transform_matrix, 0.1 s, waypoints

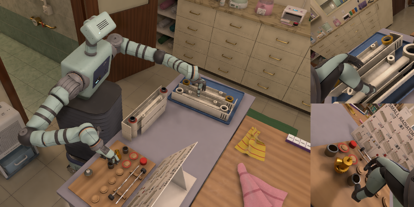R 404 -444 894, 0 0 -100, 100 -9 0, 28, tips 13 11 91, 13 68 91, 5 37 63. L 703 185 940, 22 -14 -97, -20 -97 10, 66, tips 13 0 104, 18 -79 105, 3 -78 106. Base. Camera 821 -1034 1968, -23 68 -69, 93 36 4
right matrix: 0.087 0.996 0.002 0.404 0.996 -0.087 0.002 -0.444 0.002 0.002 -1.000 0.894; gripper: 0.028; thumb: 0.013 0.011 0.091; index: 0.013 0.068 0.091; middle: 0.005 0.037 0.063
left matrix: 0.955 -0.204 0.218 0.703 -0.175 -0.974 -0.144 0.185 0.241 0.099 -0.965 0.940; gripper: 0.066; thumb: 0.013 0.000 0.104; index: 0.018 -0.079 0.105; middle: 0.003 -0.078 0.106
base: 0.000 0.000 0.000

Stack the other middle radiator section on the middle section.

right matrix: 0.080 0.997 0.001 0.405 0.997 -0.080 -0.004 -0.443 -0.004 0.001 -1.000 0.894; thumb: 0.014 0.011 0.091
left matrix: 0.956 -0.171 0.237 0.718 -0.140 -0.980 -0.141 0.176 0.257 0.101 -0.961 0.929; gripper: 0.067; index: 0.018 -0.080 0.105; middle: 0.003 -0.079 0.106
